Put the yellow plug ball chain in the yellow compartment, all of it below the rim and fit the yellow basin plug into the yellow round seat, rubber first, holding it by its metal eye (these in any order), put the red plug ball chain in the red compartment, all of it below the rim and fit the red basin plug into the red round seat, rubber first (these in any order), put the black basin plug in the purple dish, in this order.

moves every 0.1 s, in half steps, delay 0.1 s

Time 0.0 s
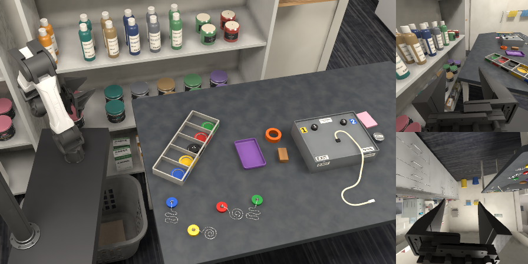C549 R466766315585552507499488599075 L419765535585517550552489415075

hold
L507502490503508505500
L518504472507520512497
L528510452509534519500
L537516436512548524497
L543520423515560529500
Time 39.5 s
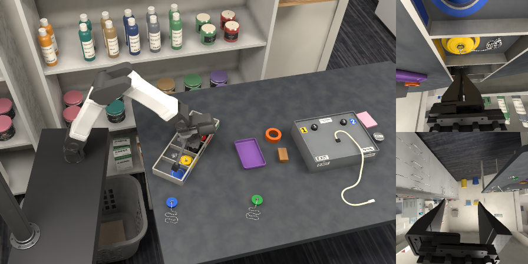C549 R466766315585552507499488599075 L508806498516580558408491538000

L497442497498510506500
L512440495497518503500
L533446493496528501500
L552458492495538496500
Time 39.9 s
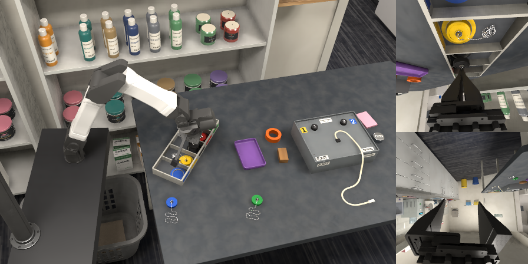C549 R466766315585552507499488599075 L509798498518580557409491541000

L563476489494548498500
L570490489494554498500
L577498486494558498500
L577504484494562500500
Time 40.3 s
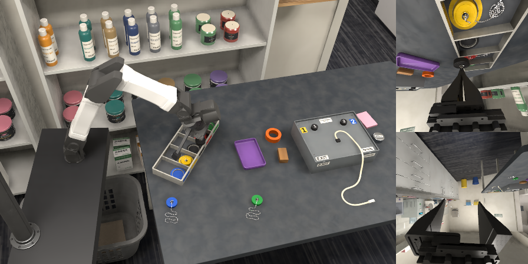C549 R466766315585552507499488599075 L517794497528581551418493557000

L580504483494564500500
L580502483494564498500
L578502482494566498500
L574504481494566500500
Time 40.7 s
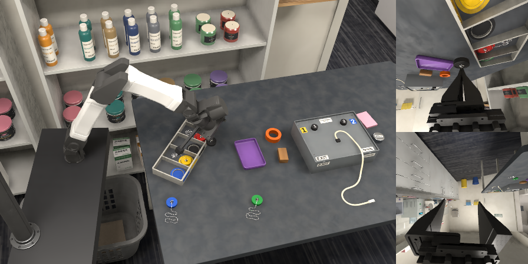C549 R466766315585552507499488599075 L527795496540582540436494577000

L568506482493566504500
L559510481492564508500
L555512482492564508500
L549516483493562510500
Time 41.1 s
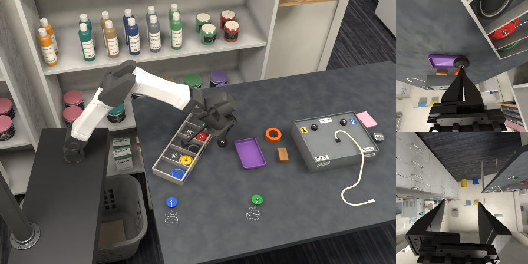C549 R466766315585552507499488599075 L537795495548583527456496590000

L548518484493556509500
L549518487493550509500
L551518489494540507500
L552520494495532505500
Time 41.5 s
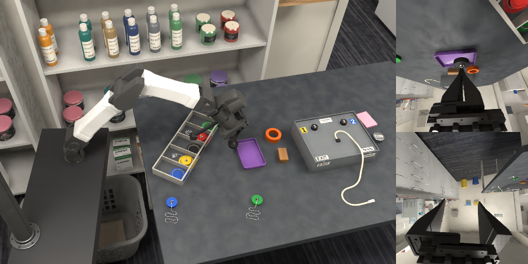C549 R466766315585552507499488599075 L548797494552585511482498598000

L544524490
L537526488497516503500
L530524488499510502500
L525516493500506500500
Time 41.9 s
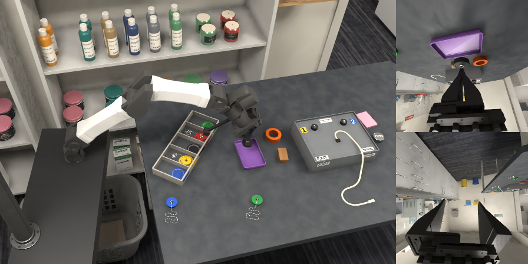C549 R466766315585552507499488599075 L557799493554584505492499600000

L516510496
hold
L493506496499502504500
hold
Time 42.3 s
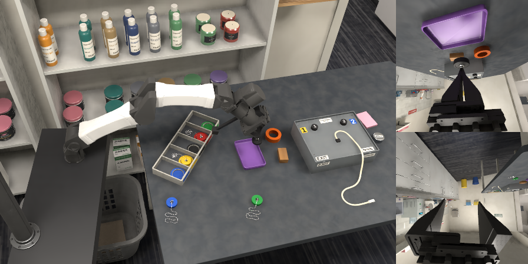C549 R466766315585552507499488599075 L560800493555583505493499600000

hold
hold
hold
hold
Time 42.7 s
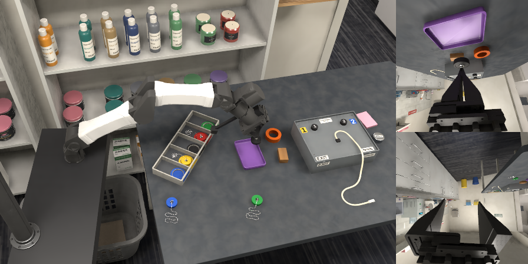C549 R466766315585552507499488599075 L558803492552586505493499600000

hold
hold
L523484500501500488500
L533484501500500484500
